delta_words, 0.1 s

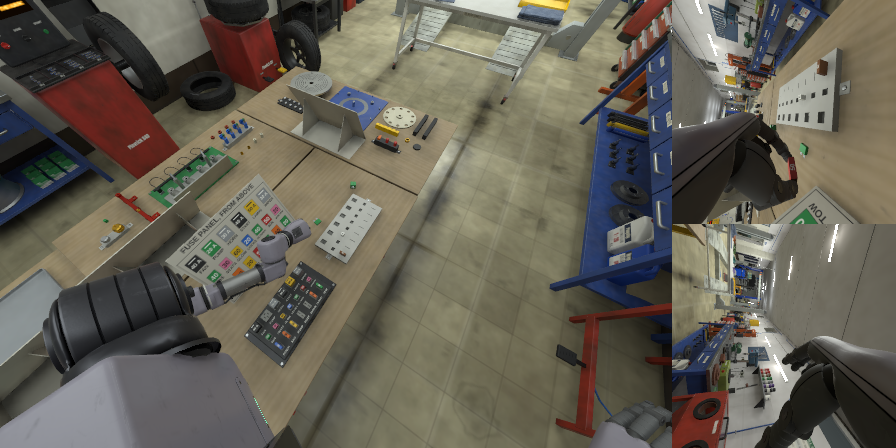R 507 493 -139, 95 30 -3, 19 -52 84, 96, tips 15 -12 123, 26 105 124, 5 106 125, -16 106 122, -40 102 103. L -148 813 419, -23 79 57, -91 3 -41, 13, tips 13 -27 124, 22 -64 125, 5 -45 63, -12 -43 56, -28 -40 51. Base. Camera 1763, 0 87 49, 100 0 0

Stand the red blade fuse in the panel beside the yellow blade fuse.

R right 0t500500500r500500500 L right 2 up 4 near 42 tipnear 8 cw 4 tipleft 1 close 13t505474492i498525490m500500501r500500500l500500501 B500500500
